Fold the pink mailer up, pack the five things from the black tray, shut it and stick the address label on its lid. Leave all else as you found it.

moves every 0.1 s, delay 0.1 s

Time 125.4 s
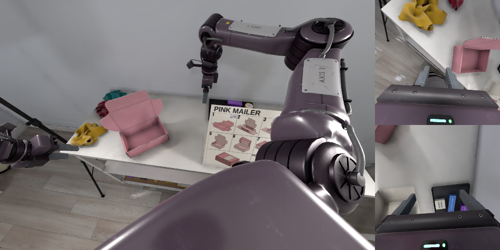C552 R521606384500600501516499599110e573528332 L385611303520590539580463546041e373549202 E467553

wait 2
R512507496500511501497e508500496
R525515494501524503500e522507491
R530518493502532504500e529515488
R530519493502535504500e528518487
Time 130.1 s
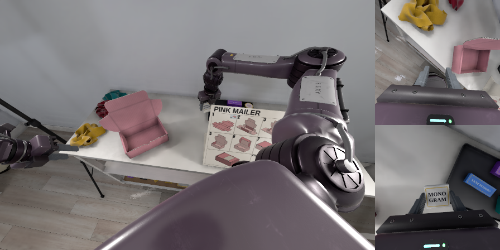C552 R522630382497599511592499538057e582541329 L385611303520590539580463546041e373549202 E467553

R446490464496469501500e471490513
R447492462496468502500e470490512
R447492461497468503500e472491510
R448494460498468504500
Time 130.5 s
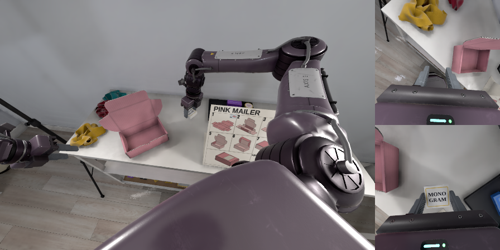C552 R498626366491600502564504577057e571537335 L385611303520590539580463546041e373549202 E467553

R448495460499467504500
R448496462499468504500
R447497464500469504500
R445498466501470504500
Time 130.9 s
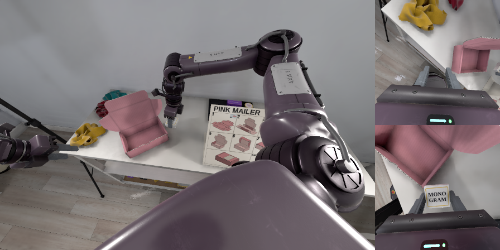C552 R475624350487599495520507598057e557535339 L385611303520590539580463546041e373549202 E467553

R444500468502470504500e448495501
R442501473502472504500e444496497
R441502478502474504500e443500493
R440506484503477503500e439503487
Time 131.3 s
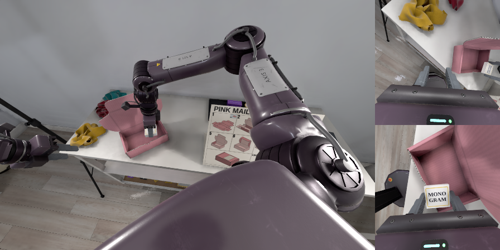C552 R449624337484598491475505597057e535533339 L385611303520590539580463546041e373549202 E467553

R442510491503480503500
R458521496502486502500
R477533500502492502500
R493537502
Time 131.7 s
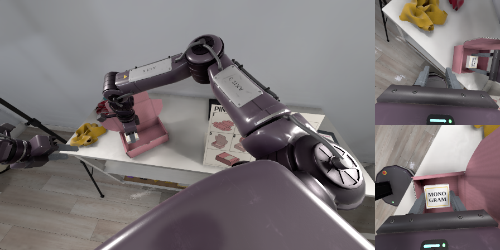C552 R428632333485598490450501586057e511536333 L385611303520590539580462546041e374549202 E467553

R501534502
R503527501
R502519500
R502509500
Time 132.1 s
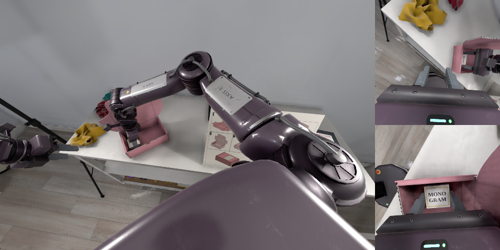C552 R426646333484598490449500586057e505546331 L385611303520590539580463546041e374549202 E467553

R502502500500500500500
R502499500
hold
hold
R501499500
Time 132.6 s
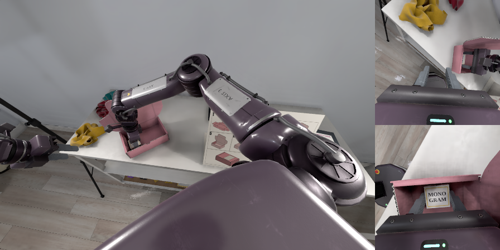C552 R426647333484598490449500586057e505546331 L385611303520590539580463546041e374549202 E467553

R501499500500500500515
R501499499500500500511
hold
hold
R502499500
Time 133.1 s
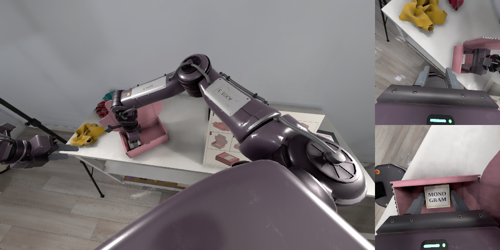C552 R426647333484598490449500586072e505546331 L385611303520590539580463546041e374549202 E467553

hold
hold
hold
R501493499
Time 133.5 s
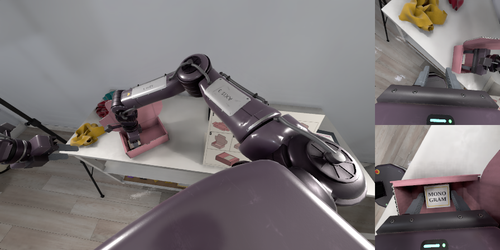C552 R426647333484598490449500586068e505546331 L385611303520590539580463546041e374549202 E467553

R501482499
R502471500
R502464500
R501464499
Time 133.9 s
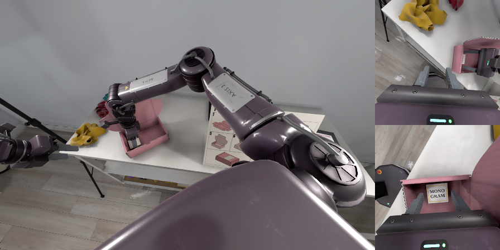C552 R426638334484598491449500586068e507542331 L385611303520590539580463546041e374549202 E467553

R501470499
R502481499
R502491500
R502498500
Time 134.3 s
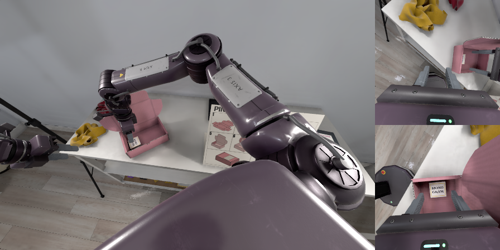C552 R426627333484598491449500586068e509535332 L385611303520590539580463546041e374549202 E467553

hold
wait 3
R503500500
hold
hold
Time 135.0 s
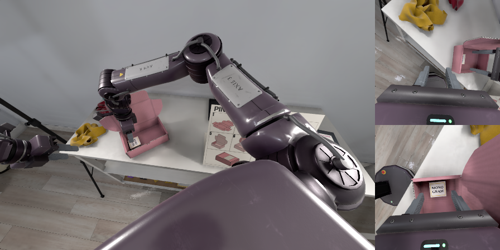C552 R427627334484598490449500586068e509535332 L385611303520590539580463546041e374549202 E467553

hold
R519493505500502500492
R537487512500504499500
R551484520500507498500
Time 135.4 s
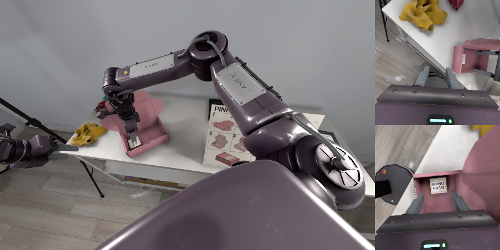C552 R432626335484598491451500587068e513534333 L385611303520590539580462546041e374549202 E467553

R558486524499508498500
R560489528499509498500
R560494529500510497500
R559497530500511496500e541495501
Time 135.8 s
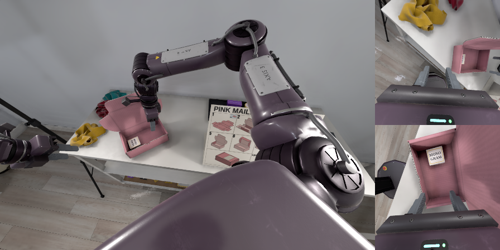C552 R459620348486599493464502593060e539530339 L385611303520590539580463546041e373549202 E467553

R559500531500511496500
R559503531500511496500
R559505531500512496500
R559506532500513496500
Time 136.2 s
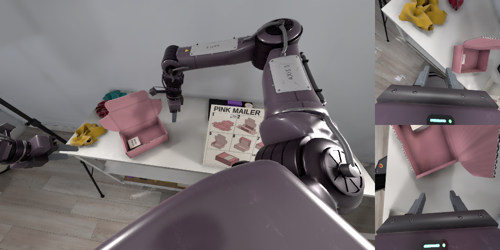C552 R485622362491599495481504598060e557530337 L385611303520590539580463546041e373549202 E467553

R558507532501512497500
R558509531501512497500e524504494
R558509530501512497500
R558509529501512497500
